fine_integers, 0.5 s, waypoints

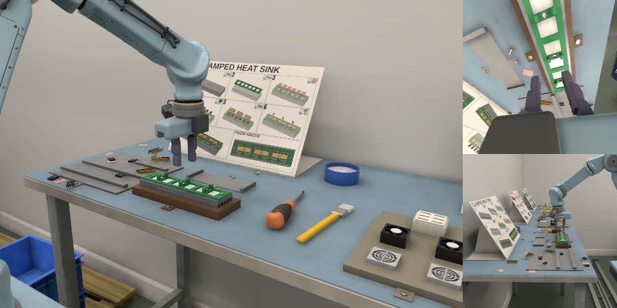R 488 -118 86, 1 0 -100, -99 13 -1, 32. Base. Camera -156 -639 335, 81 52 -28, 54 -84 2
48827,-11844,8607,-20738,23523,-179,3203,0,0,0

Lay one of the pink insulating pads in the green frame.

54552,-9241,5735,-14962,27619,-38,3204,-5,-13,0
